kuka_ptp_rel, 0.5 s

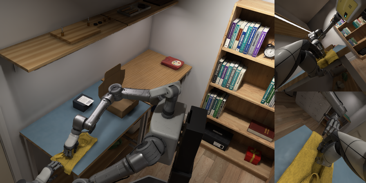R joints 75 23 -81 93 72 -44 7, 593 157 797, 0 0 -100, 17 99 0, 24, tips 15 30 134, 25 70 135, 6 70 135, -12 66 132. L joints 46 43 -28 38 140 -107 -101, 612 304 788, -13 -77 -63, 10 62 -78, 50, tips 13 -18 134, 25 -84 135, 6 -84 135, -12 -85 132. Torso joints 647. Base. Camera -13 1072 2161, 19 -78 -60, -95 -31 10

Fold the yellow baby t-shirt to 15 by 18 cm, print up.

R: GRIP(25.0)
L: PTP_REL {A1 1.42, A2 -5.34, A3 3.33, A4 -9.20, A5 0.38, A6 -5.01, A7 -2.71}
L: GRIP(55.7)
L: SET_thumb({thumb_x -0.3, thumb_y 2.1, thumb_z -0.1})
L: SET_index({index_x 0.0, index_y -2.4, index_z 0.0})
L: SET_middle({middle_x 0.0, middle_y -2.5, middle_z 0.0})
L: SET_ring({ring_x 0.0, ring_y -1.6, ring_z 0.0})
